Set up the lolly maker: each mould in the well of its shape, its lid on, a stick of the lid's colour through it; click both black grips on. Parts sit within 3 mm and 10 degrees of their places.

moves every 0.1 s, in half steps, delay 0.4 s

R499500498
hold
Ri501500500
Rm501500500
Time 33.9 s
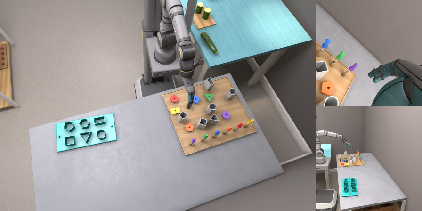C566 R544727367500600500519500402081t513490603i520589604m505590605e518673468

Ri502500500m502500500
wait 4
R502500499i500499500
R512504506t500504501i500495501m500495500
R527512515
R550522530t500504501m500495500
R570530542t500509502i500495501
R589538553t500501500i500499500
R598542559
R602542561500498500500
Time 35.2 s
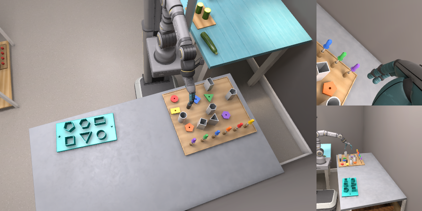C566 R546728368500600500519500402080t513493604i520585605m505586605e518673469

R602542561i500501500
R602544561
R602544561
R602544561502498499500
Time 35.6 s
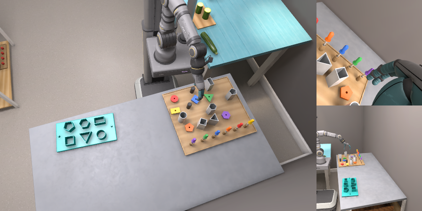C566 R560734377500600500519500402074t513496605i520583605m505584605e519673471

R602544561
R602544561
R602542561
R602542561
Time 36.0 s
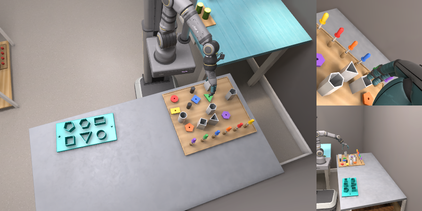C566 R580743389499600500519500402076t513495604i520584605m505584605e522673469

R603542559
R603544559500498497500
R602544561
R598542559
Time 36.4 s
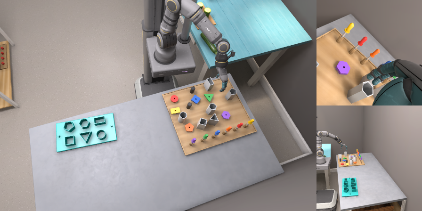C566 R596749399499600500520500402076t513495604i520584605m505584605e526673462

R590538555
R570530542
R549520531
R525510516
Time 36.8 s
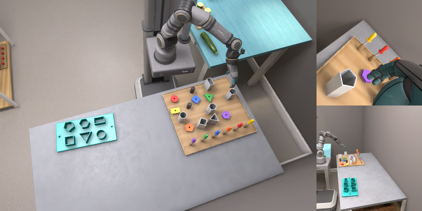C566 R617758411500600500521500402076t513495604i520584605m505584605e540679448

R509504506
hold
hold
hold
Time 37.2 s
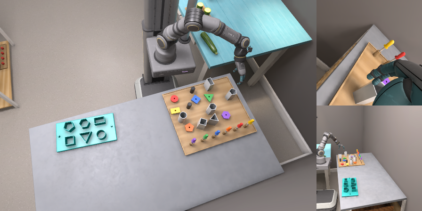C566 R628763418500600500521500402076t513495604i520584605m505584605e548683444

hold
hold
R496498498
hold
hold
R498498497
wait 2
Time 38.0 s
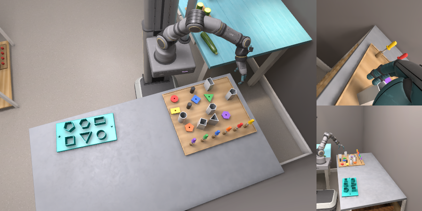C566 R630764419500600500521500402076t513495604i520584605m505584605e550684444

B501497501
B502487505
B505474511
B508461517
B511451521
B512444523
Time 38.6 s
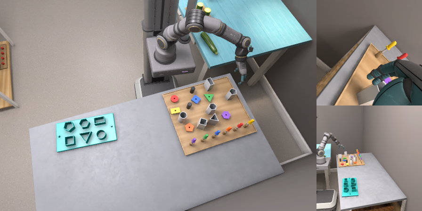C566 R630764419500600500521500402076t513495604i520584605m505584605e549684444

B513440525
B513440525
B512444524
B510451521
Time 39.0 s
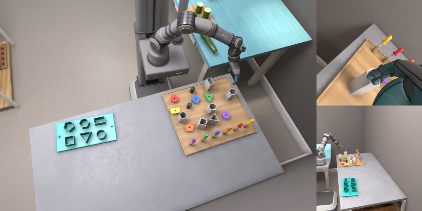C566 R618763418500600500526500403076t513495604i520584605m505584605e536684439

B508461517
B505473511
B503487505
hold
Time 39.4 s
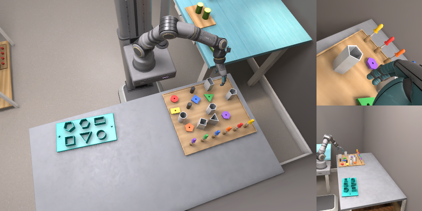C566 R596763415500600500533500406076t513495604i520584605m505584605e511684428

hold
hold
hold
hold
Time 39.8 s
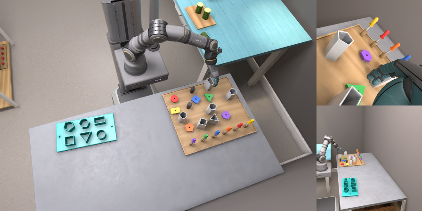C566 R588763413501600500536500407076t513495604i520584605m505584605e505684425

hold
R499516498500498500500t500504500i500496500m500496500
R499532498500496500500t500510500i500491500m500491500
R499544498t500512500i500489500m500488500
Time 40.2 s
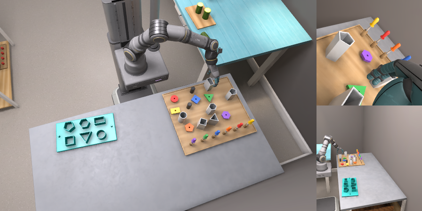C566 R589764413500600500536500407076t513495604i520584605m505584605e506684425

R499544498t500512500i500489500m500488500
R497538500t500512500i500489500m500488500
R497528500t500512500i500489500m500488500
Rt500503500i500500499m500499500
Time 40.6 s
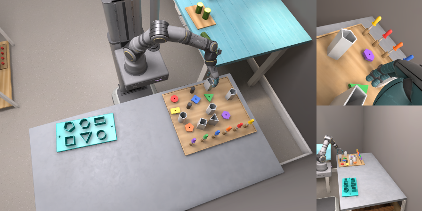C566 R589767413500600500537500407063t513501605i520577606m505577605e507685425

R498510501t500511499i499498500m500497499
Rt501519497i499493499m500493497
Rt501520496i499491499m500491497
Rt502521496i499488498m500488497
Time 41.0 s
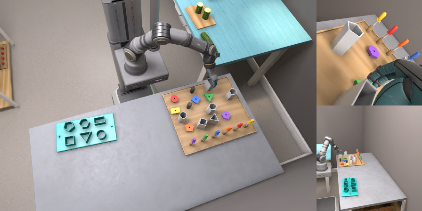C566 R589773413500600500538500407046t513509605i520567606m505567606e509687424

R499500498
R499486498
R495468496m499489498
R481442492500502500500
R461426485500506500500
R432424474500514500500
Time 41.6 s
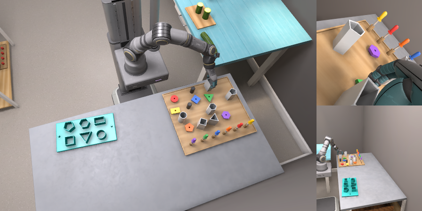C566 R589774413500600500538500407045t513511604i520568605m506568605e509687424

R408436465500522500500
R390452458500530500500
R381464453500536500500
R377474451501540502500
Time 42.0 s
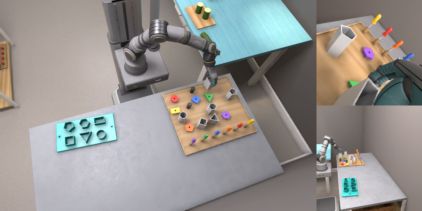C566 R585764412500600500536500407045t513510604i519568605m505568605e501681427

R377482451501540502500
R375488452501540502500
R375492452501540502500
R374496450500542503500
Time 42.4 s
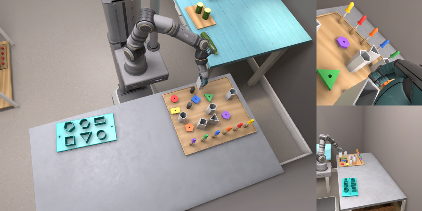C566 R569756406501600500521500402045t513510604i519568605m505568605e489676434

R374498450498542501500
R375500452498540501500
R375500452500540500500
R375502452501540502500
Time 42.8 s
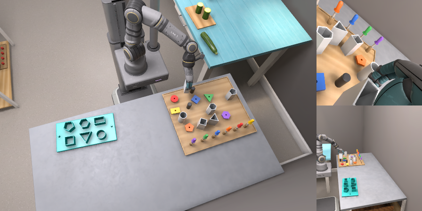C566 R545753396501600500495501400045t513510604i519568605m505568605e475673447

R375502452501540502500
R375502452501540502500
R375502452501540502500t500522496i500490499
R377502451498540501500
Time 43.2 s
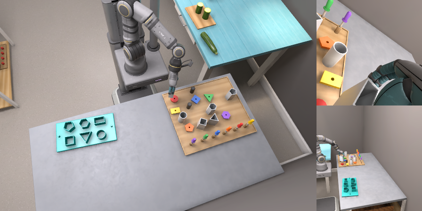C566 R526753389501600500473500404045t513510604i519568605m505568605e469674454

R377502451498540501500
R377502451498540501500
R375500452500540503500
R375500449500538503500
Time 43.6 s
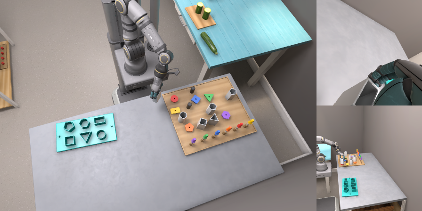C566 R504754381501600501450501413045t513511604i520568605m505568605e467676459

R375502449501538502500
R374502450501540502500
R374502450498540501500
R375502452498540501500
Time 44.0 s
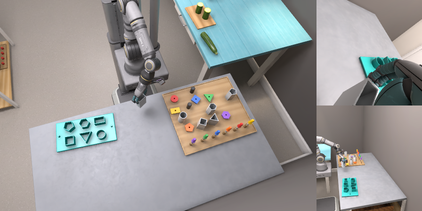C566 R479754371501600500429501430045t512511604i520568605m505568605e470675457

R377502451500538503500
R375504449500538503500
R375506449500534503500
R381514453498528501500
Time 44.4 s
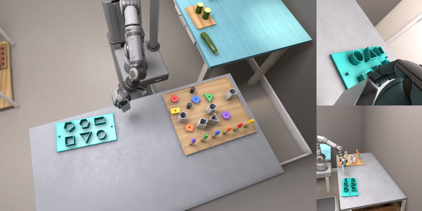C566 R460755364501600501416501446045t512511604i520568605m505568605e472674450

R392524457498520501500
R420532468498512501500
R450532478t502521496m500489498
R477524487
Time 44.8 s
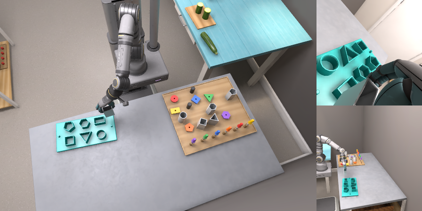C566 R439755356501600501406501467045t512511604i520568605m505568605e472673436

hold
hold
hold
hold
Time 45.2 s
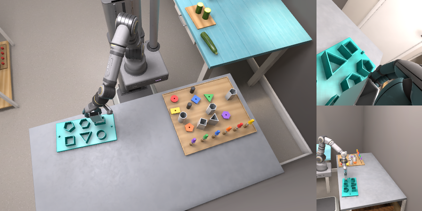C566 R424760350501600500403501476045t512511604i520568605m505568605e470675424

hold
hold
R502500499
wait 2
R510492503501502502500
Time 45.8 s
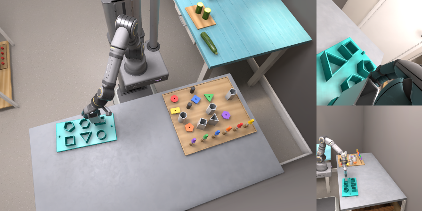C566 R423762349500600500403500476045t513511604i520568605m505568605e470676423

R516488508503502500500
R520494510503502500500
R516504508
R509508506
R504506502
Rt503521496i499489499
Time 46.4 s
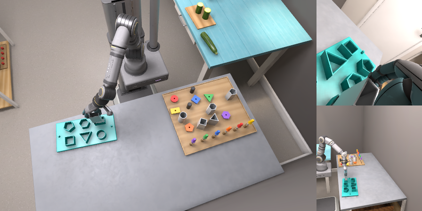C566 R424760350500600501403500477045t513511604i520568605m505568605e470676424

hold
hold
R499504498
R499510498501500502500
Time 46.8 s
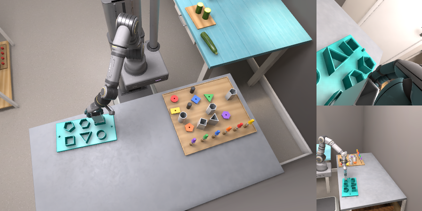C566 R426761351500600501403500477045t513511604i520568605m505568605e470675424

R499516498
R500522500
R500528500
R502532499
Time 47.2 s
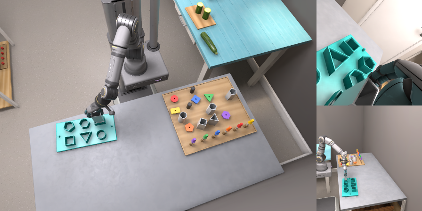C566 R426762351500600501403500477045t514511604i520568605m505568605e470676424

R502534499t500521496
R502530499
R500526500
R500518500
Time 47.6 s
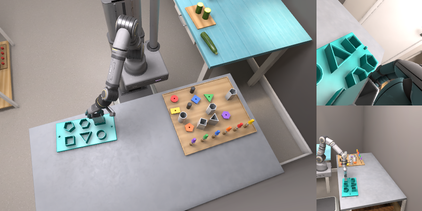C566 R426767351499600502403500477045t514511604i520568605m505568605e470676421

R499512498
hold
hold
hold
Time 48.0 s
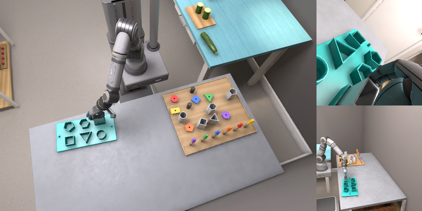C566 R426771351499600502403500477045t514511604i520568605m505568605e470677419

R502500499t500511499i499495500m500494499
Rt501500500i500500501m500499500
Rt500499500i500501500m500501500
R500496500t500499500i500501500m500501500
R500484500t500498500i500502500m500502500
R502466499t500498500i500503500m500503500
R511442501t500492500i500508500m500508500
R526424505500496500500t500492500m500508500
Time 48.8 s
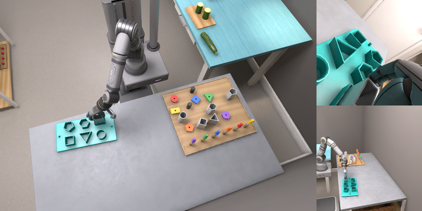C566 R426772351499600502403500477048t513509604i520569606m505569605e470677418

R557422512500490500500
R585434518500482500500
R608452523502472499500
R621468526502464499500
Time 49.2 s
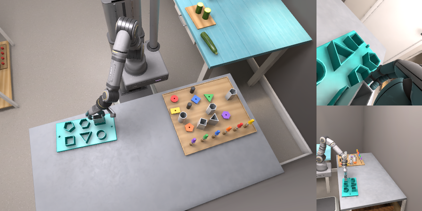C566 R426767351499600502403500477055t513506605i520574606m505573605e470676421

R626482527502458499500
R627490528500456500500
R627496528500456500500
R627500528502456499500
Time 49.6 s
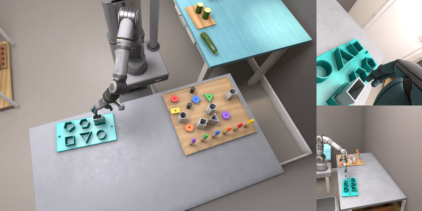C566 R439755354499600501405500468066t513500604i520578606m505579605e472673434

R627504528502456499500
R627508528500456497500
R629508527500454497500
R629510527500454497500
